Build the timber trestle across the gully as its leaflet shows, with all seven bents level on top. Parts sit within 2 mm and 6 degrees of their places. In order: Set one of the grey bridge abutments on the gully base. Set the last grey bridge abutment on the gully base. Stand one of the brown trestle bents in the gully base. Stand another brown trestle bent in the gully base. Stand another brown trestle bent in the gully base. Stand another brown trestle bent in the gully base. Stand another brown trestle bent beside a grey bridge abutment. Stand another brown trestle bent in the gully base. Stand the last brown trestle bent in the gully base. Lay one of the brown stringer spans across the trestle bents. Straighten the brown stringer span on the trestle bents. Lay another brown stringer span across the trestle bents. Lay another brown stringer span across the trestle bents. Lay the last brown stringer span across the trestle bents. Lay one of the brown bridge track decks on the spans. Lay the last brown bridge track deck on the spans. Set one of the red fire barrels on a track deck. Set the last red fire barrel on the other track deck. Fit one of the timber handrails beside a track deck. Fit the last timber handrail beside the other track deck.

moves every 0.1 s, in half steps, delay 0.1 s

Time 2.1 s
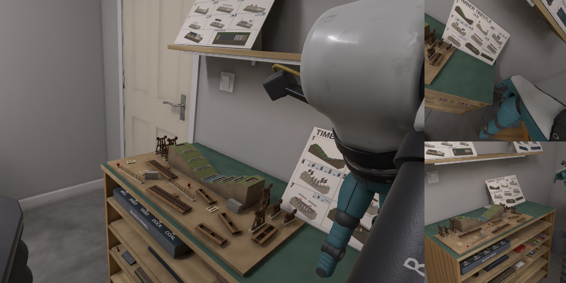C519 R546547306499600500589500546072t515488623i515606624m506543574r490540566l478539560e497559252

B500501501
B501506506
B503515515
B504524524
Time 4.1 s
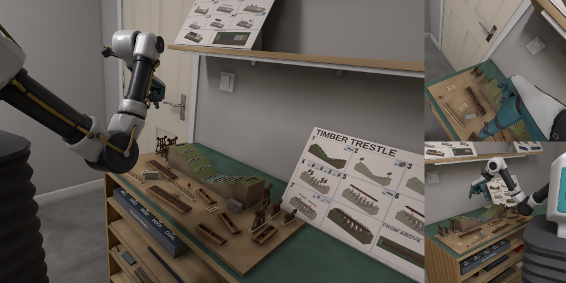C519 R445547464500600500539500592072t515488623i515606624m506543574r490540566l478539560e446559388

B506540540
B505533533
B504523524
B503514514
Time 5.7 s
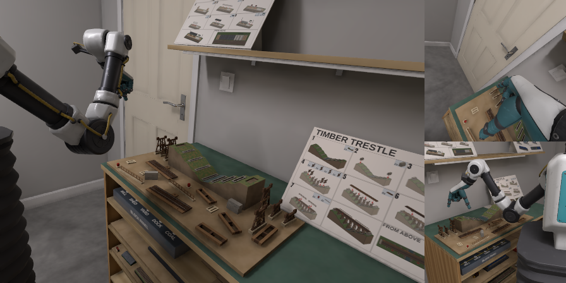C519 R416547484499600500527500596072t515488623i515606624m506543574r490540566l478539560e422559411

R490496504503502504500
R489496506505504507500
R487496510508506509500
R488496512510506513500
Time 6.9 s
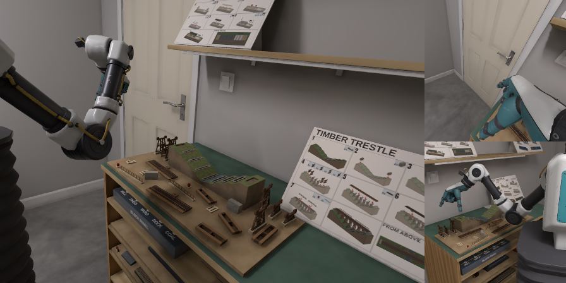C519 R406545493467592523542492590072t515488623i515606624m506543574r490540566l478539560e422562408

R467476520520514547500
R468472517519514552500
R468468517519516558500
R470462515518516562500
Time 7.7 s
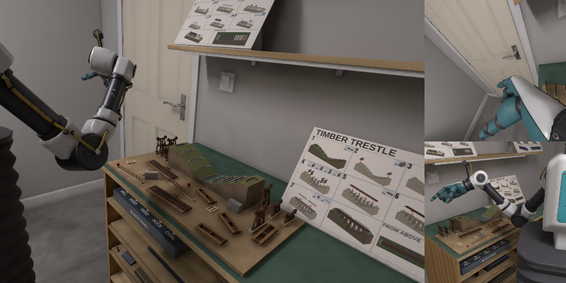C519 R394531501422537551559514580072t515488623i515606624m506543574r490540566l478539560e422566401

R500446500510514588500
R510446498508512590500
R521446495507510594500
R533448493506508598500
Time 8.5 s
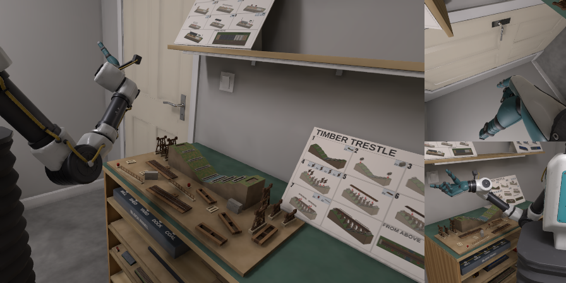C519 R406508500450438561514563576072t515488623i515606624m506543574r490540566l478539560e422570390

R586486482506502611500
R592498481506502611500
R596510478508502612500
R599522476512500612500
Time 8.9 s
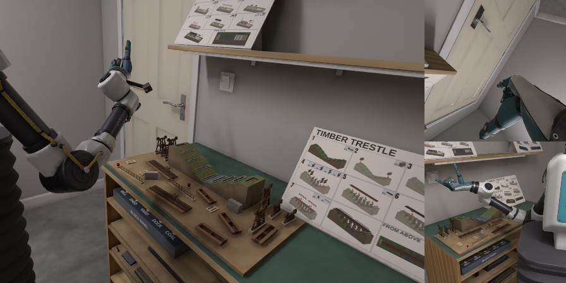C519 R426506496506420559469555578072t515488623i515606624m506543574r490540566l478539560e422572384

R601534473514502611500
R603546471516504611500
R600552468520504608500e499504470
R598562466524506608500e497504472
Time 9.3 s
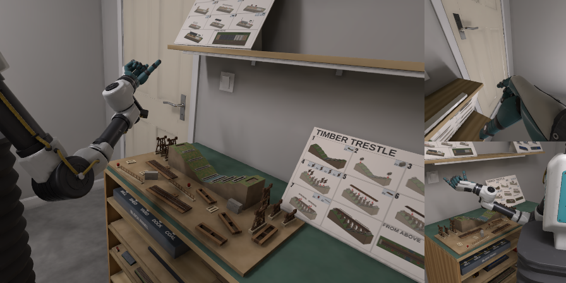C519 R449515491561441553443513581072t515488623i515606624m506543574r490540566l478539560e422573378

R597570460527510607500e499502472
R594578456530516609500e498504476
R591582451533520604500
R587588447535524602500
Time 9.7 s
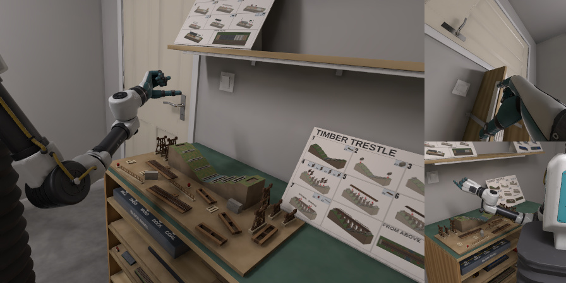C519 R470531483591490541458461582072t515488623i515606624m506543574r490540566l478539560e422574373

R580588444536530596500
R570586446535532590500
R560582448532536582500
R551576449526536575500
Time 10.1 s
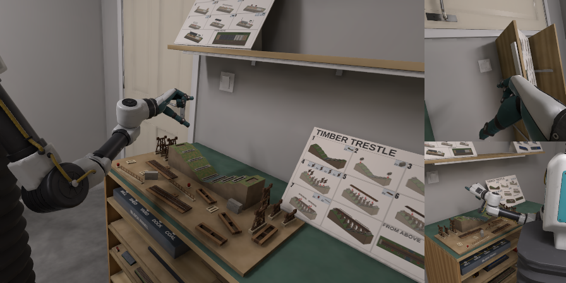C519 R486551472587541528510431572072t515488623i515606624m506543574r490540566l478539560e423574369

R539572453521536567500
R529566457518536562500
R520562462514534559500
R511558466509532555500
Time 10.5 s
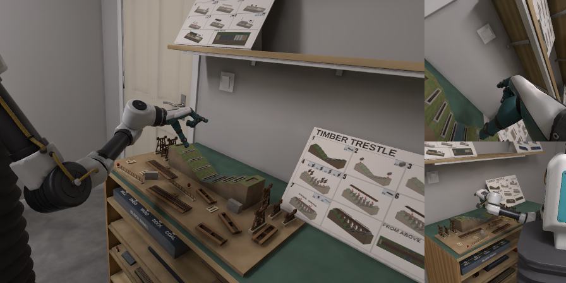C519 R493567462566573518556437554072t515488623i515606624m506543574r490540566l478539560e425573368

R503552469506528550500
R496546472503526544500
R490540473499522543500
R484536478498520539500
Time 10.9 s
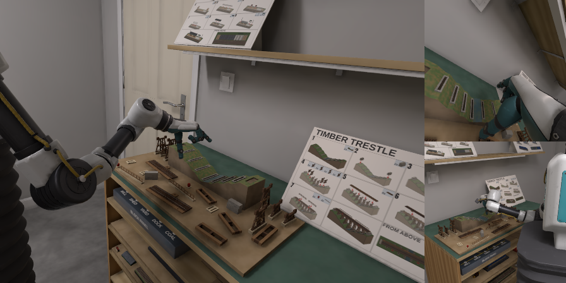C519 R493578456541591511582458539072t515488623i515606624m506543574r490540566l478539560e427571369

R483530481498518535500
R481526483495516531500
R481520485495512529500
R481518485494510525500
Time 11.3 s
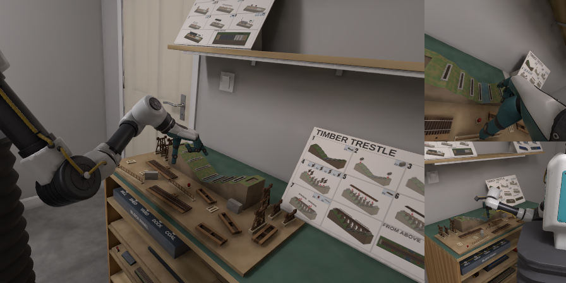C519 R489585452519598505593480529072t515488623i515606624m506543574r490540566l478539560e429570371

R482514487495510521500
R482512489497508519500
R485508492496506515500
R487504494496504513500
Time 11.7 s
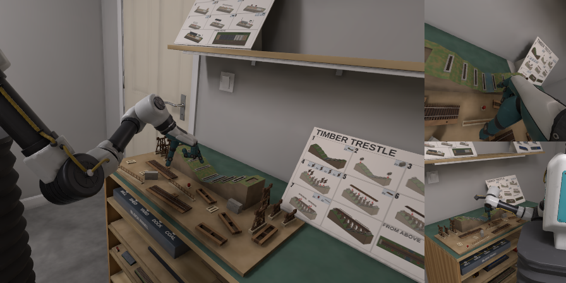C519 R485589449505600502597494524072t515488623i515606624m506543574r490540566l478539560e431569371

R489502496497504509500
hold
hold
R498498498500500502500
hold
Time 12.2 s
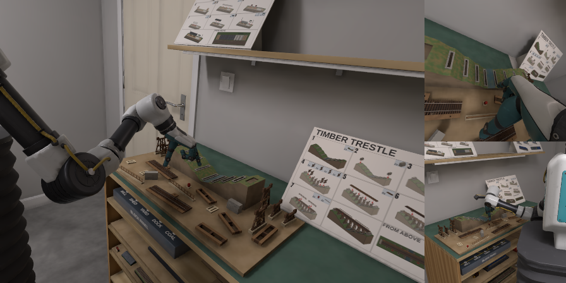C519 R484590449501600500598499522072t515488623i515606624m506543574r490540566l478539560e431569372

hold
R498496500
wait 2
R496494501
hold
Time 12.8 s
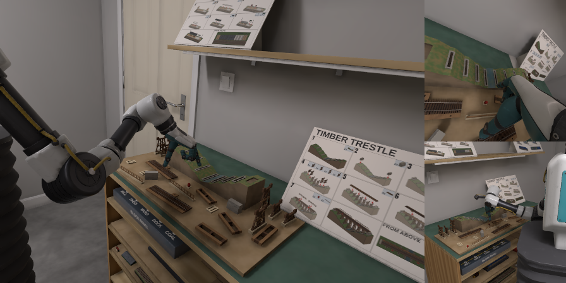C519 R484590449500600500598500522072t515488623i515606624m506543574r490540566l478539560e432569372

R496494501
hold
hold
R500494500t500501500i500499500
R507486495500506500500t500512502i500489502
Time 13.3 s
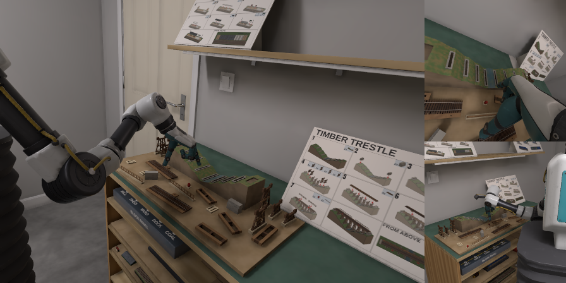C519 R484589449500600500598500522072t515488623i515605624m506543574r490540566l478539560e432569372

R516478487500512498500t500513501i500487501
R532476474500522498500t500514501i500485501
R545480466500532500500t500511500i500489500
R556486460498538500500t500504500i500495500
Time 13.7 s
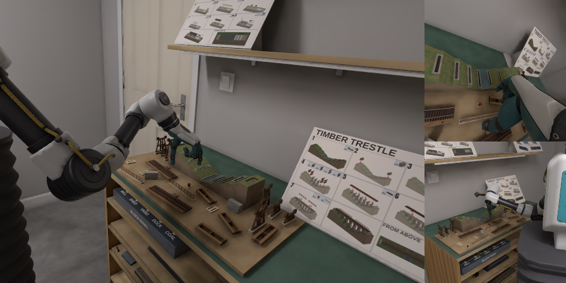C519 R488586445500600500599500512048t515503625i515589625m506543574r490540566l478539560e435567372

R560492458500540500500t500505500i500497500
R562496456500542498500t500508500i500493500r500500499l501500499
R561500454500544500500t500503500i500498500l501500500
R560502456500542500500t500508499i500490499m500500499l500500499
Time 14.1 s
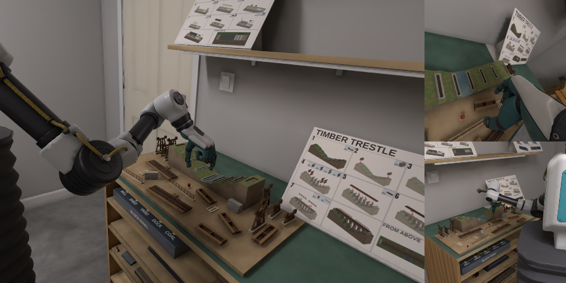C519 R501586437500600500599500484036t515512625i515581626m506543574r490540566l479539559e441561370

R562504456500542498500t500498500i500503500m500500501l500499500
R560508456498542498500m500500501
R562510456498544498500r500500501
R562514456500542500500
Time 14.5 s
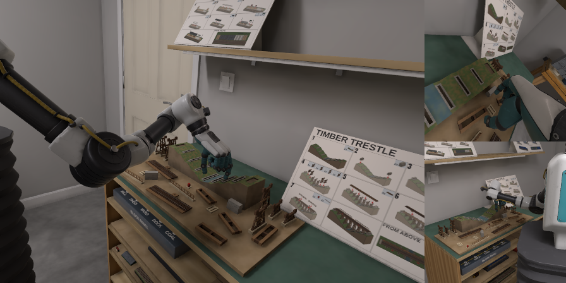C519 R513587429500600500590500457038t515511625i515583626m506543575r490540566l479539559e446557372

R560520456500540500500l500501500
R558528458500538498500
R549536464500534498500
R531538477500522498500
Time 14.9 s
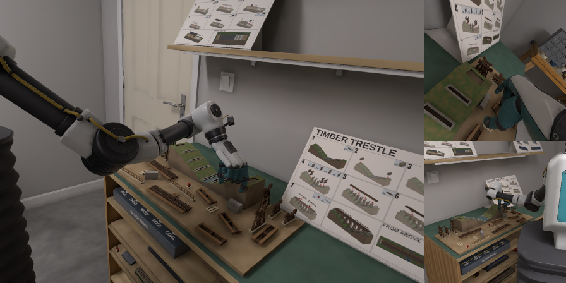C519 R525592421500600500575500434039t515510625i515584625m506543575r490540566l479539559e448553379

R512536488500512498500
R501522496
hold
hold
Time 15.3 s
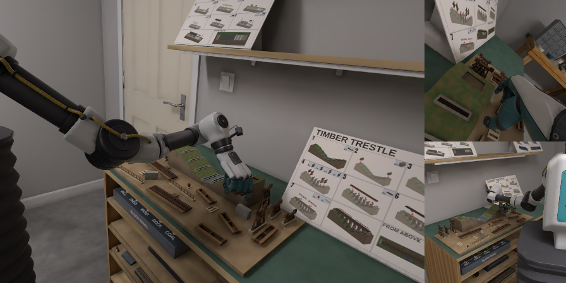C519 R528599418500600500570500428039t515510625i515584625m506543575r490540566l479539559e447552384

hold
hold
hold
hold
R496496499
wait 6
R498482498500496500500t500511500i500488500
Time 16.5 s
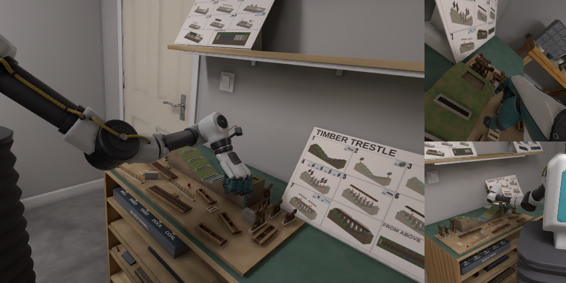C519 R528599418500600500570499429039t515510625i515584625m506543575r490540566l479539559e447553384

R498466500498490502500
R500450502498482502500t500510500i500490500
R501442504498476502500t500503500
R501438504496470503500t500499500
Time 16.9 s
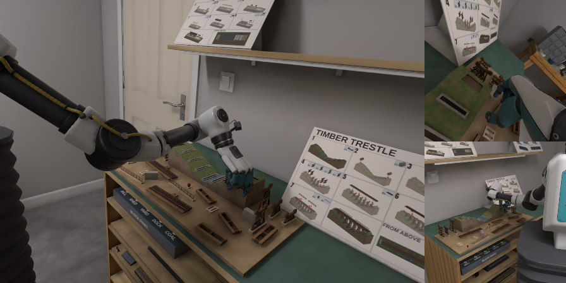C519 R529593419499600499576500435022t515521625i515572626m506543575r490540566l479539559e449552381

R501442504496468503500t500506499i500492499m500500499r500500499l500500499
R501456504496472503500t500502500i500499500l500499500
R501472504498478502500
R500492502498486500500
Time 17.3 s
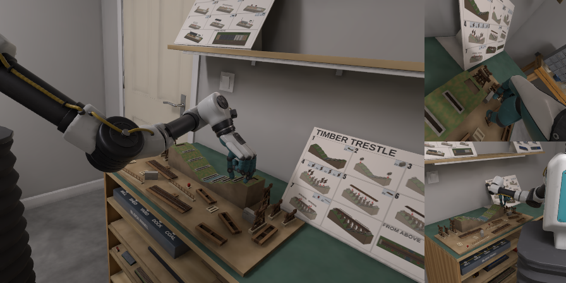C519 R529584420498600496587500451018t515524625i516568625m506543574r490540566l478539559e452549375

R500506500500492500500m500500501r500500501
R498508500500496500500
hold
hold
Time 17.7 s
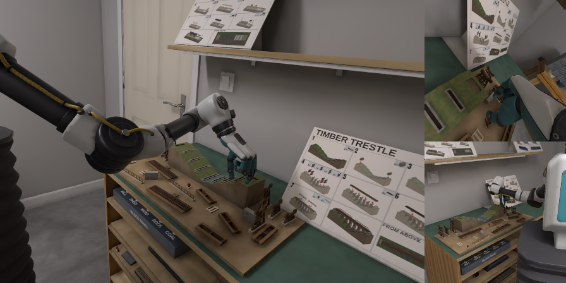C519 R530585420498600496589500455019t515523625i516570626m506543575r490540566l478538559e452549374

hold
B500500495
B500500482
B500499469
B500499465
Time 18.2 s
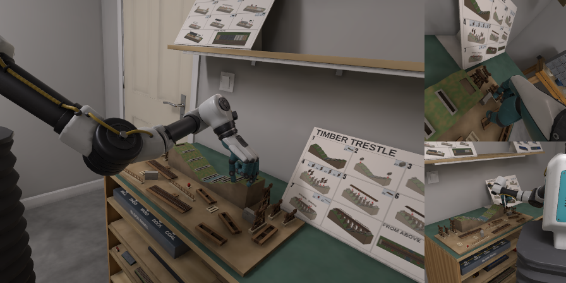C519 R531585413498600495588500452019t515523625i516570626m506543575r490540566l478538559e452549371

B500499473
hold
hold
hold
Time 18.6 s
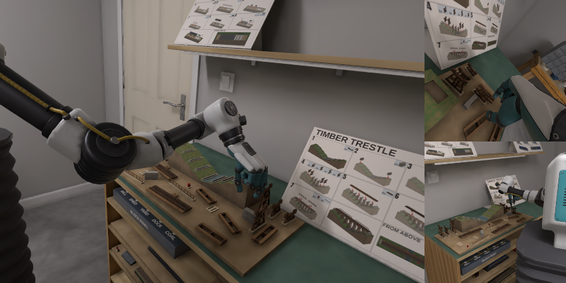C519 R533585401498600496585500447019t515523625i516570626m506543575r490540566l478538559e452549363

hold
hold
hold
R498486500500494500500
R498476502498486500500
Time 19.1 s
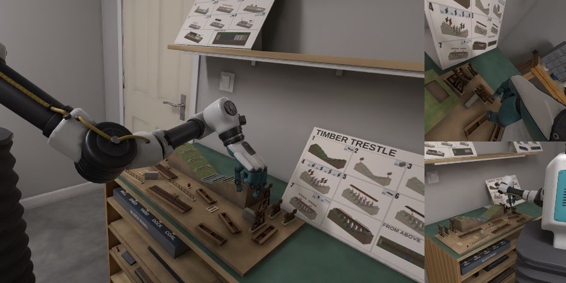C519 R533585402498600496585500447019t515523625i516570626m506543575r490540566l478538559e452549363

R501472504496476501500
R503476504496470503500
R503480506496462503500
R503484506494458503500
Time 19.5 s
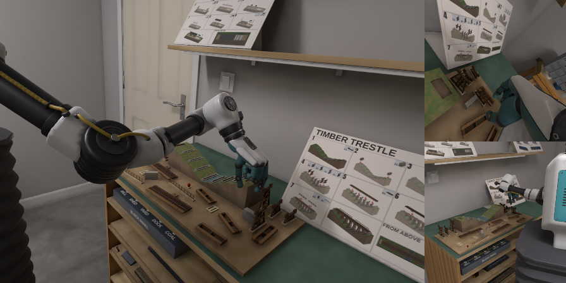C519 R534581402498600494591499459019t515523625i516570626m506543575r490540566l478538559e453547360

R503488508494456501500
R504490510496456501500
R503492508496458501500
R503492508494458501500
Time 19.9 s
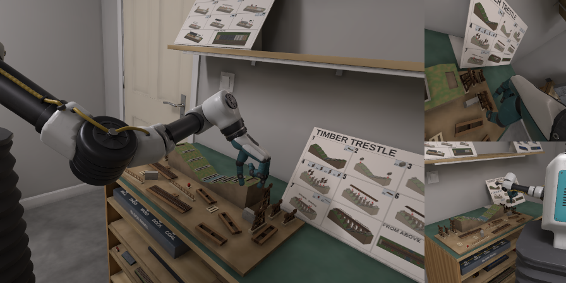C519 R535579404499599489599500487019t515523625i516570626m506543575r490540566l478538559e455543353

R503494508494458499500
R503496508496456499500
R503498508496456499500
R503498508496458499500
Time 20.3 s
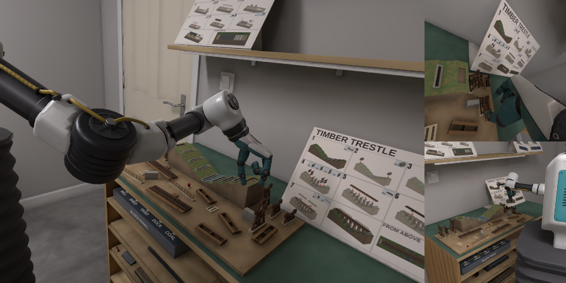C519 R536579405503599485599500516019t515523625i516570626m506543575r490540566l478538559e457538346

R501500508496458499500
R501502506496458499500
R503506506495458497500
R503508506495458497500
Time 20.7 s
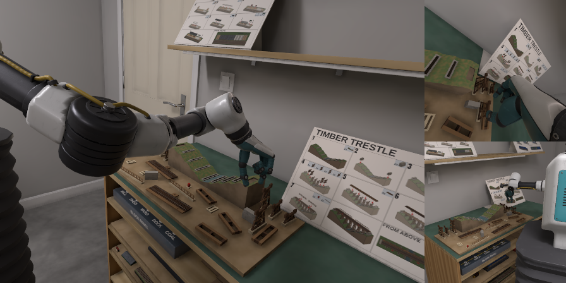C519 R537579406508598484590500543019t515523625i516570626m506543575r490540566l478538559e459531341

R501512506495462497500
R501516506497468496500
R501528504498478498500
R498540502500488500500
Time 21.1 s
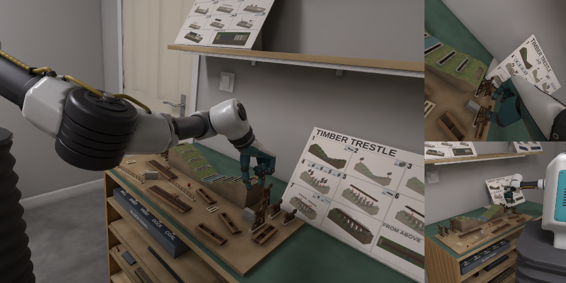C519 R539582407515598483576500565019t515523625i516570626m506543575r490540566l478538559e459529339

R498558500500496500500
R498572500
R496568501
R496550501
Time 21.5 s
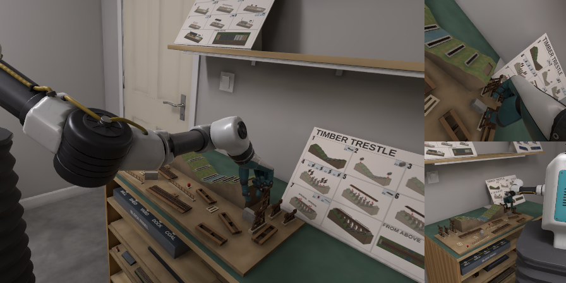C519 R539593408515598484573500569019t515523625i516570626m506543575r490540566l478538559e456539343

R496526501
hold
hold
hold
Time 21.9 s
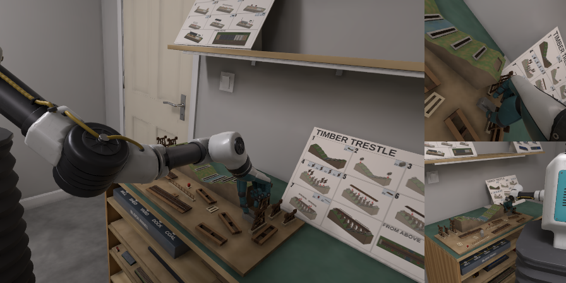C519 R539601408515597484573500569019t515523625i516570626m506543575r490540566l478538559e453545346

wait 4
R497508496t500502500i500499500
R499522494
R499530494
R498526498
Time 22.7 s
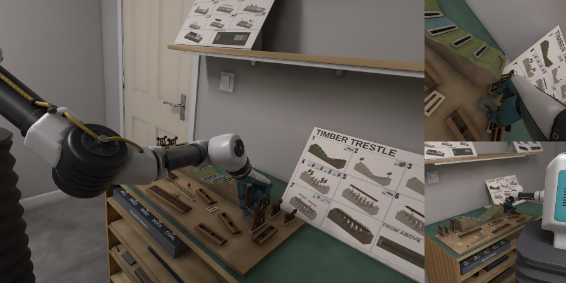C519 R539603407515597484573500569018t515524625i516570626m506543575r490540566l478538559e452546347

R496516501
hold
hold
hold
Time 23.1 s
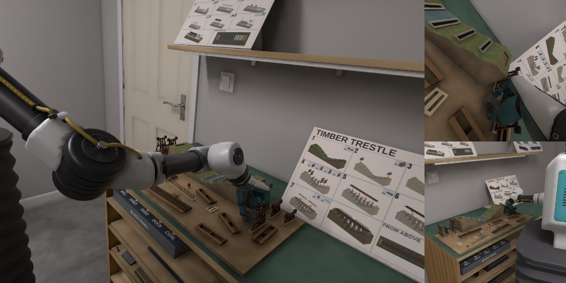C519 R539607407515597484573500569017t515525625i516570626m506543575r490540566l478538559e451548349

Rt500506500i500494500
hold
Rt500506500i500494500
Rt500506500i500494500
Rt500506500i500494500
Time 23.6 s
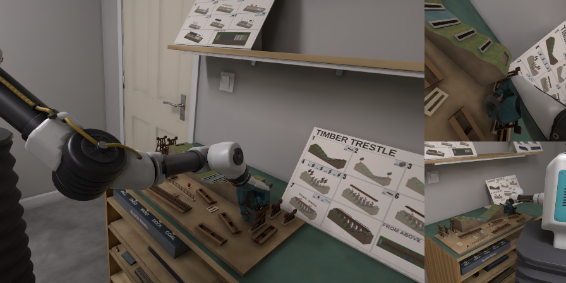C519 R539607407515597484573500569009t515530625i516564626m506543575r490540566l478538559e451548349

Rt500505498i500494498m500500499r500500499
Rt501512495i502487495m500500497r500500497l501501498
Rt502520492i504481492
R498492500t502521492i504481492m500500497r500500497l501501497
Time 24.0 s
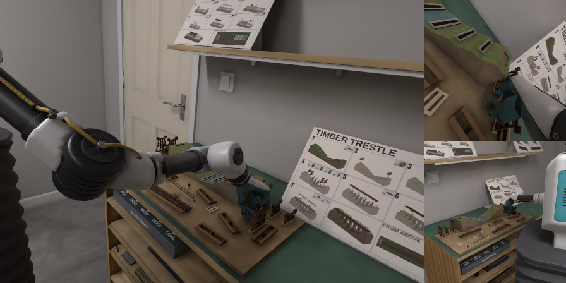C519 R539607407515597484573500569007t515531625i515562626m506544574r490540565l479539559e451548349

R498484500m500500497r500500497
R498476500t502520493i501481493m500500497r500500497l500500498
R496468499m500500497r500500497l500500498
R496462499
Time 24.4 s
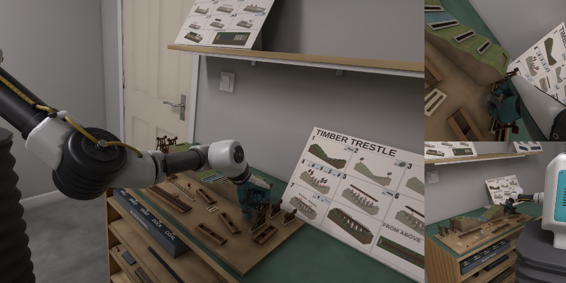C519 R539605407516597484573500569005t515533624i517562625m506544569r490540561l479540556e452547348

R496458499m500500497r500500497l500501498
R498466500
R498478500m500500497r500501498l500501498
hold
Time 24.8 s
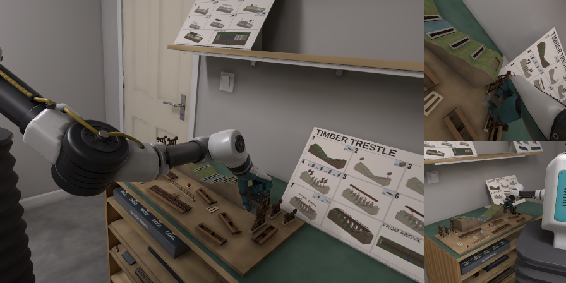C519 R539599407516597484573500569005t515533624i515562625m506544566r490540558l479540553e454543344

Rm500501498l500501498
Rm500501498r499501499
R496494499
R496478499
R496460501r500502499
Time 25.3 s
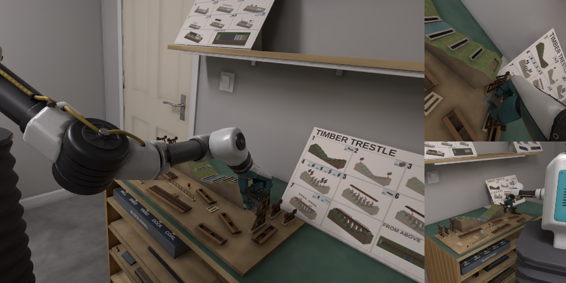C519 R539598407515597484573500569006t515533624i515562625m506545563r490541557l478542551e454542344

R491440509500496500500
R483430521500490500500
R467430544500478500500
R452440565500466500500
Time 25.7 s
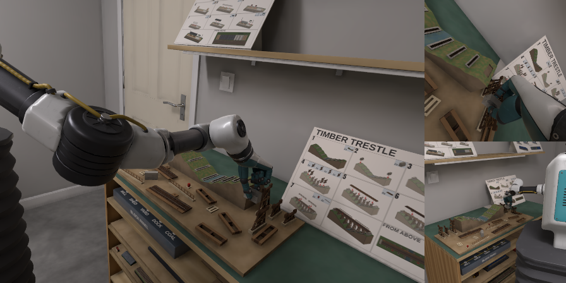C519 R538589409516597484571500571006t515533624i515562625m506545563r490543556l478542551e457535340

R442454580500460500500
R440464583500458500500
R439474585502458500500
R440478583502458500500
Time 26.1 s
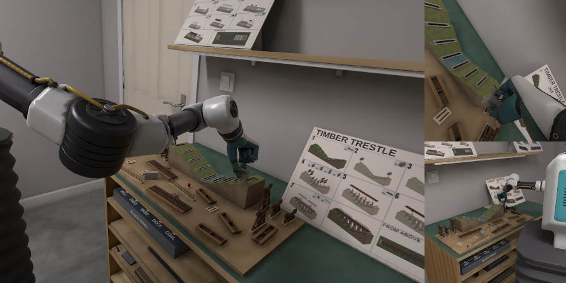C519 R528580423520597488552500585006t515533624i515562625m506545563r490543556l478542551e458534343

R438482583502458500500
R440484583500458500500
R440488583500458500500
R442490582502458500500
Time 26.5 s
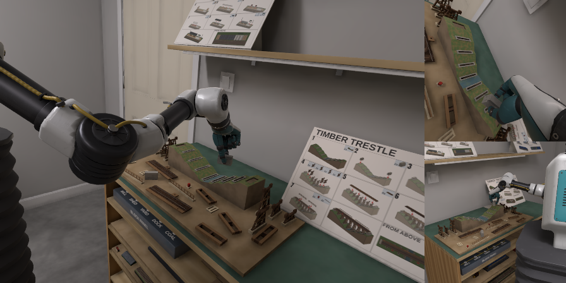C519 R517576439522597495526499597006t515533624i515562625m506545563r490543556l478542551e455543354

R442492582502458500500
R442494582502458500500
R440494581500460500500
R440496581500460500500
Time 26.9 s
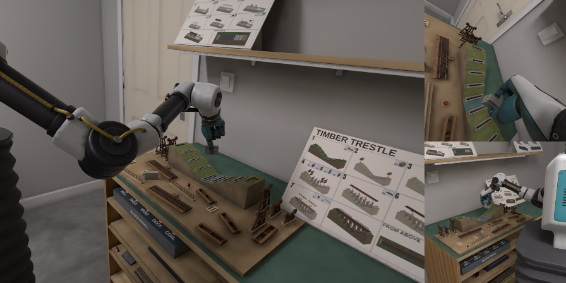C519 R506575455523597502498498600006t515533624i515562625m506545563r490543556l478542551e451550370

R440498583502458500500
R442500582502458502500
R442502580502458502500
R442504580500458500500
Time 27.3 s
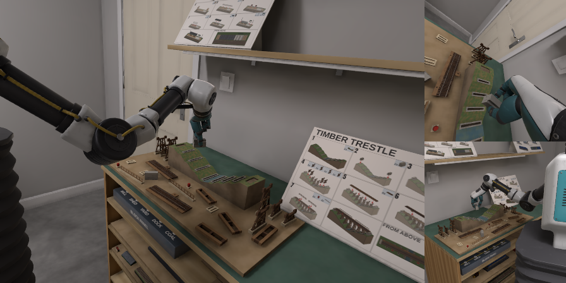C519 R495576472521597509470497595006t515533624i515562625m506545563r490543556l478542551e445551387

R440508583502458500500
R442510580502460500500
R447516573502462500500
R454522564500468500500
